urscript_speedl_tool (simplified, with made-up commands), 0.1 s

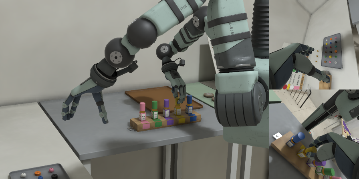R 176 550 1695, 0 100 1, 42 1 -91, 14, tips 12 27 105, 19 52 105, 5 54 106, -9 35 48. L -117 391 1059, 0 100 0, 92 0 -38, 81, tips 13 10 103, 18 -89 104, 3 -89 105, -11 -90 102. Base. Camera 1444, 0 29 96, 100 0 0

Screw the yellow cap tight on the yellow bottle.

right: speedl(in_tool([0.005, -0.001, 0.002, 0.01, -0.01, 1.93]), a=5)
right: rq_move(255)
right: set_thumb([0.000, 0.000, 0.000])
right: set_index([0.000, 0.000, 0.000])
right: set_middle([0.000, 0.000, 0.000])
right: set_ring([0.000, 0.000, 0.000])
left: speedl(in_tool([0.005, 0.002, -0.002, 0.00, 0.00, 0.00]), a=5)
left: rq_move(0)
left: set_thumb([0.000, 0.000, 0.000])
left: set_index([0.000, 0.000, 0.000])
left: set_middle([0.000, 0.000, 0.000])
left: set_ring([0.000, 0.000, 0.000])
set_base([0.000, 0.000, 0.00])
